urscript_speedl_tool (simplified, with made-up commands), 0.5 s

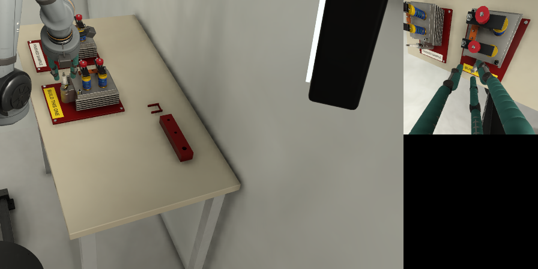R -304 834 1054, -11 92 38, 98 17 -12, 40. Base. Camera 1808, 10 70 71, 99 -15 0

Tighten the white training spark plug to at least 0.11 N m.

speedl(in_tool([0.000, 0.000, 0.006, -0.02, -0.57, -1.44]), a=5)
rq_move(175)
set_base([0.000, 0.000, 0.000])
